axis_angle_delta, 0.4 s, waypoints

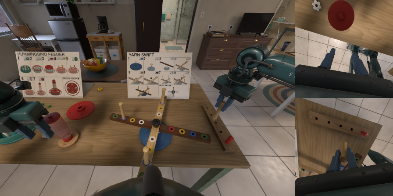R 460 -292 1031, 1 0 -100, -86 -51 -1, 17. L 296 351 1042, 0 0 -100, 10 -100 0, 48. Base. Camera 114 3 1354, 77 3 -64, 4 -100 0

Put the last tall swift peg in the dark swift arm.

right position: -5.3 7.8 2.0; rotation: 0.99 -0.09 0.08 0.2; gripper: 0.0
left position: 0.0 0.0 0.0
base: 0.0 0.0 0.0
